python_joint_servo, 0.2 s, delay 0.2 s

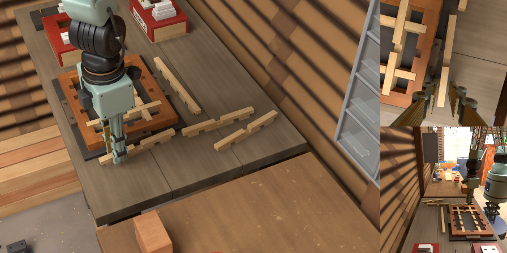R joints -41 43 131 1 7 35, 461 376 37, 0 0 -100, 10 -100 0, 25. Torso joints 161. Camera 282 -473 955, 29 65 -70, 91 -41 -1
arm.servo_j([-0.717, 0.744, 2.279, 0.011, 0.123, 0.606])
arm.gripper.move(0.025)
torso.move(0.161)

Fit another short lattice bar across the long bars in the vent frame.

arm.servo_j([-0.717, 0.757, 2.281, 0.010, 0.105, 0.607])
